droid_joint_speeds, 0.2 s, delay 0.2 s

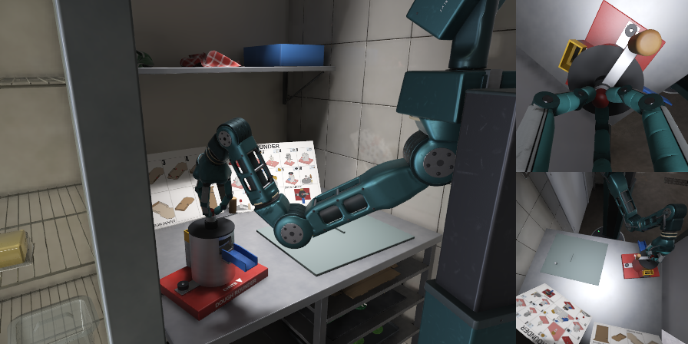R joints -62 51 103 -23 -109 -166, 373 432 231, 11 7 -99, -85 -51 -13, 15, tips 0 -18 151, 12 7 151, -13 8 151. Torso joints 603. Base. Camera -501 546 601, 92 -26 -29, -27 -96 -1

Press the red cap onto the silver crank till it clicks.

[0.00, -0.07, -0.02, 0.01, 0.08, 0.03, 0.83, 0.000, 0.000, 0.000, 0.000, 0.000, 0.000, 0.000, 0.000, 0.000, -0.001, 0.000, 0.000, 0.00]
